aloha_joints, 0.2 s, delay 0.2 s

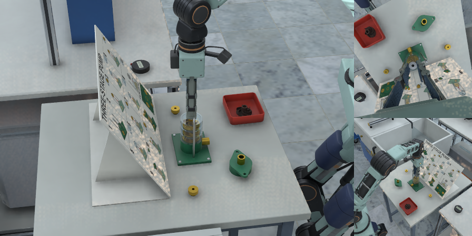R joints 4 35 37 88 -22 65 -146, 526 201 142, 0 0 -100, -8 100 0, 24. Torso joints 367. Base. Camera 466 1402 1059, 6 -78 -62, -100 -8 0
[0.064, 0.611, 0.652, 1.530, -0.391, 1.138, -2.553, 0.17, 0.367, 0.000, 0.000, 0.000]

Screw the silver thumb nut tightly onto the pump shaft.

[0.010, 0.603, 0.570, 1.533, -0.347, 1.119, -2.242, 0.10, 0.367, 0.000, 0.000, 0.000]
